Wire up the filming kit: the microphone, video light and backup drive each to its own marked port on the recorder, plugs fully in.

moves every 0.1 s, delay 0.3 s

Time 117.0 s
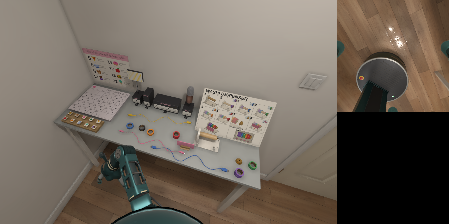C547 R443707328493600504596505528148t500416653i573542653m427542653e492647271

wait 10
R503499499502497499500t500506500i495497500m505497500
R507499498504493498500t500512500i490494500m510494500
R511498497507489497500t500511500i490494500m510494500
R514498497509486496500t500509500i491495500m509495500
R516498496509485496500t500506500i491495500m509495500
R516498496509485496500t500505500i491495500m509495500
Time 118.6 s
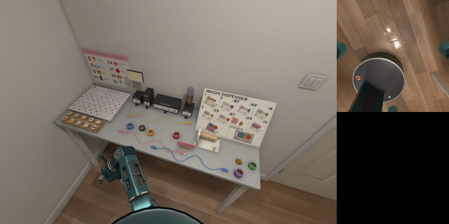C547 R445707327495600508594502535134t500425653i565538653m435538653e493648269

R516497497510485496500t500505500i491495500m509495500
R516497497510485495500t500507500i497498500m503498500
R516498496509485495500t500508500i497498500m503498500
R515498496509485495500t500508500i497498500m503498500
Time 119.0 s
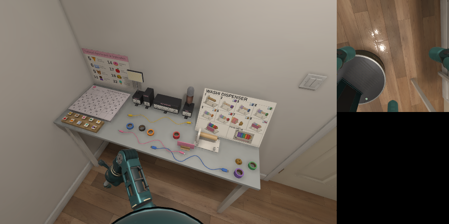C547 R452706326497598521583490555112t500433653i555532653m445532653e496650263

R515498497509485496500t500501500i493496500m507496500
R516498497509485496500t500513499i476486496m524486496
R517498497509485495500t500500499i499500500m501500500
R516498497509484495500t500504500i498499500m502499500
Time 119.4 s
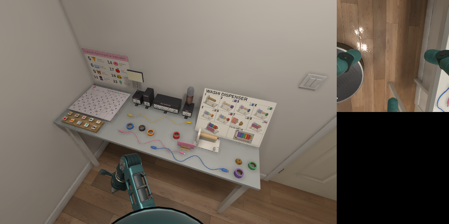C547 R458704325497594535567476570099t500442653i550529653m450529653e499651256

R516498496509484495500t500496500i512507501m488507501
R517498496508484495500
R517497497507484495500i505503500m495503500
R518497498507484495500
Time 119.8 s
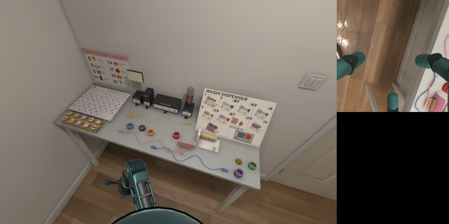C547 R466703324492587548544460580086t500446653i543525653m457525653e503652249

R518498497506484495500
R517497497505484494500
R517497497505484494500
R518497497506483494500
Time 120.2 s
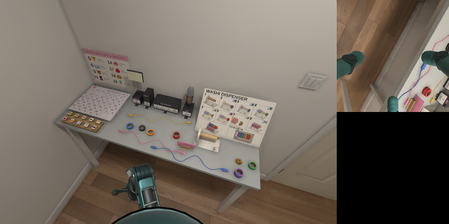C547 R473702323486583554523450584094t500444652i548528653m452528653e505652244

R518498497506483494500
R518498497505483495500
R518497497505484495500
R517497497506484494500
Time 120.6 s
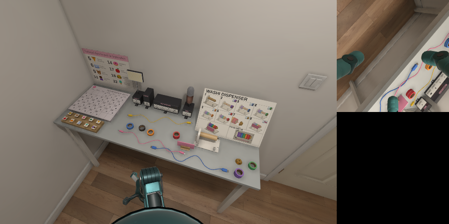C547 R481701322479580556497442582094t500444652i548528653m452528653e506652239

R515498498505486495500
R513498498504488496500
R510498499503491496500
R506499499502494497500
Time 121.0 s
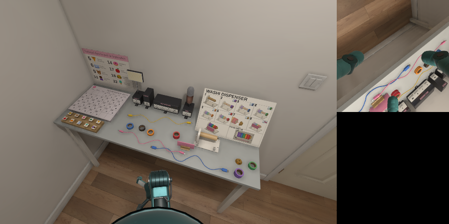C547 R489699320470577556471437572094t500444652i548528653m452528653e505652235

R503500499501497499500
R501500500
hold
hold
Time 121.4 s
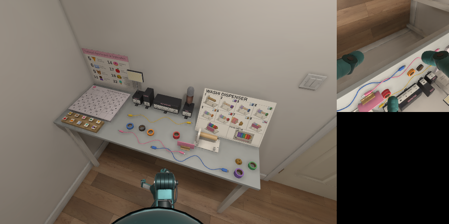C547 R492699320467577555461436566094t500444652i548528653m452528653e505652234

hold
B504500502
B512500507
B521500512
B529500516
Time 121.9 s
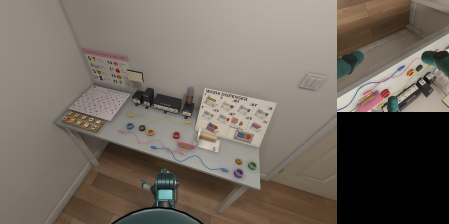C547 R492699320467577555461436566094t500444652i548528653m452528653e505652235

B536501520
B544501525
B550501527
B556502530
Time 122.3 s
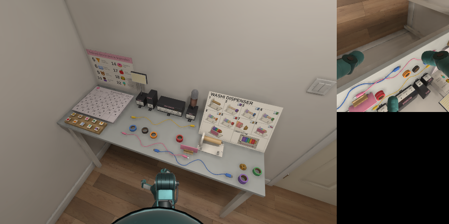C547 R492699320467576555462436566094t500444652i548528653m452528653e504652237

B560502534
B564502534
B567502536
B569502538
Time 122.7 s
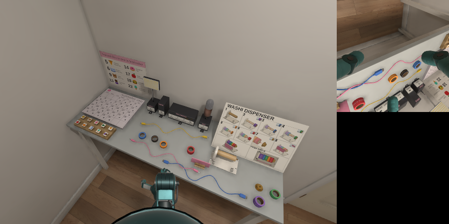C547 R492699320467576555462436566094t500444652i548528653m452528653e504652238

R499500500 B570503538
B569503538
B568502536
B566502534
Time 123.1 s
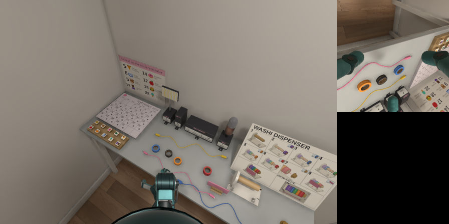C547 R492699320467577555462436566094t500444652i548528653m452528653e504652238

B563502535
B558502532
B552502528
B546502525
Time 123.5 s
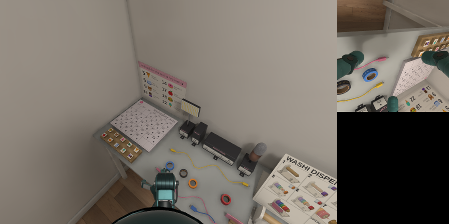C547 R492699320467577555461436566094t500444652i548528653m452528653e504652237

B540501521
B532501516
B524501512
R501499498 B516501508
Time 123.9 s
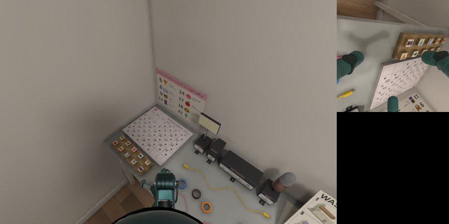C548 R492699320467577555461436566094t500444652i548528653m452528653e505652234

B508500503
B502500498
B500500490
B499500480
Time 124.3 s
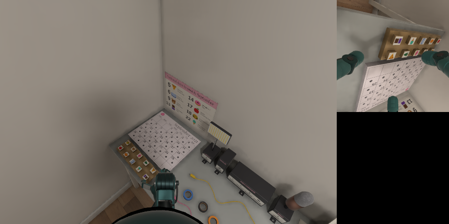C548 R492699319467577555461436566094t500444652i548528653m452528653e505652233

B499500471
B500500461
R501500501 B501500452
B500500444
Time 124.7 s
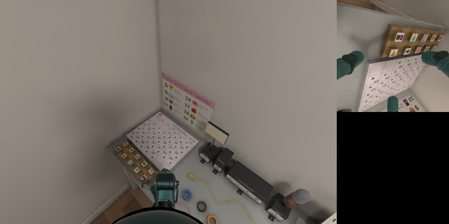C547 R492699320467577555461436566094t500444652i548528653m452528653e505652235

B500500438
B500500432
B500500426
B500500423
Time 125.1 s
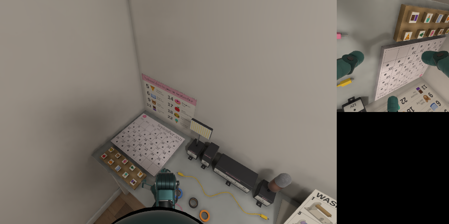C547 R492699320467577555462436566094t500444652i548528653m452528653e505652234

B500500421
B500500420
R501500500 B500501420
B500501422
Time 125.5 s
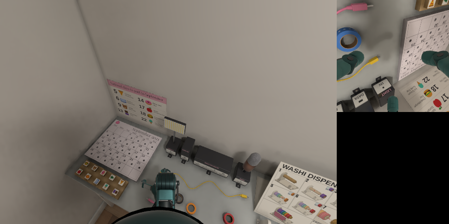C547 R492699320467577555462436566094t500444652i548528653m452528653e505652234

B500501425
B501501428
R499500500 B501501433
B500501439
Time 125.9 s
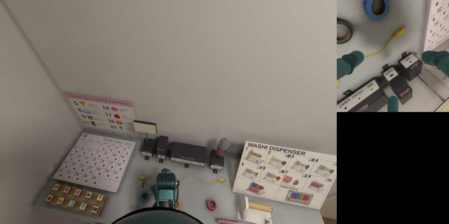C547 R493699320467577555462436566094t500444652i548528653m452528653e505652234

B500501447
B500501455
B500501463
B500501472
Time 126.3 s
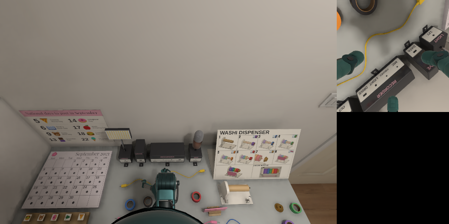C547 R492699320467577555461436566094t500444652i548528653m452528653e505652234

R499500500 B501501482
hold
R499500500
hold
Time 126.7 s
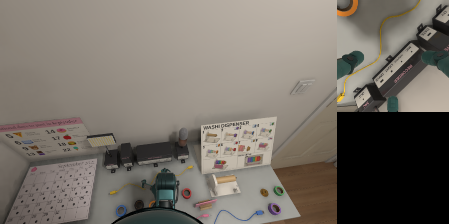C547 R492699320467577555462436566094t500444652i548528653m452528653e505652235

hold
hold
R500501500 B500500500
R500504500e500504500
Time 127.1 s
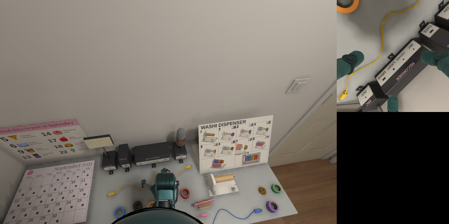C547 R492699320467577555461436566094t500444652i548528653m452528653e505652234

R500506500e500507500
R500504500e500506500
hold
hold
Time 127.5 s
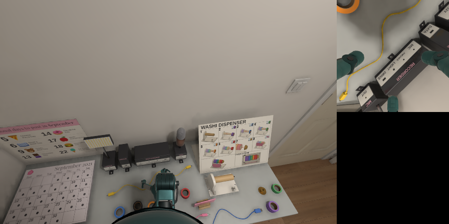C547 R492699320467577555461436566094t500444652i548528653m452528653e505652234

hold
R499501500500499500500t500501500
R494502500499496499500t500506500i495497500m505497500
R488503500499492499500t500512499i490494499m510494499
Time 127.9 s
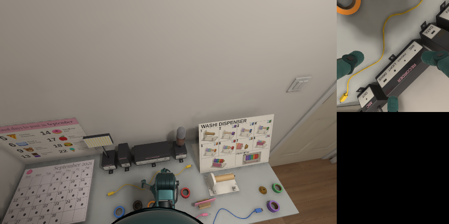C547 R492698320467577555462436566094t500444652i548528653m452528653e505652234

R481505500499488498500t500512497i490494498m510494498
R476507500498484497500t500512492i490494492m510494492
R474508500497482497500t500511488i490494487m510494487
R474508500497482497500t500512488i489494487m511494487
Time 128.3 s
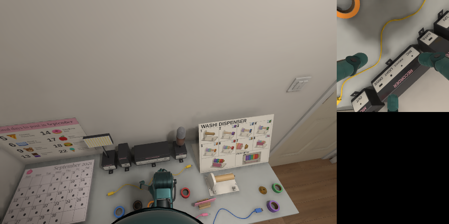C547 R487700320463578550453437562075t500455651i540523652m460523652e505652236

R474508500497482497500t500510492i490494491m510494491
R473507500498482497500i492495496m508495496
R473507500498482498500t500503499i498499499m502499499
R473508500498482498500t500502500i497498500m503498500
